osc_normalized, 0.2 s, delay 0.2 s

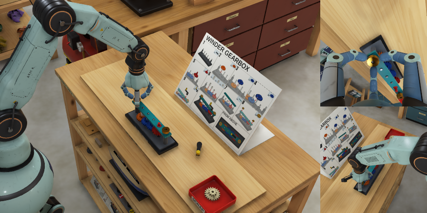R 464 -73 94, 0 0 -100, 35 -94 0, 33, tips 0 -25 132, 21 12 133, -21 12 132. Base. Camera -288 -1022 1222, 49 53 -69, 75 -66 2

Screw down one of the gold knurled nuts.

[-0.005, -0.004, 0.001, -0.001, -0.006, 0.714, 0.53, 0.000, 0.000, 0.000, 0.000, 0.000, 0.000, 0.000, 0.000, 0.000, 0.000, 0.000, 0.000]
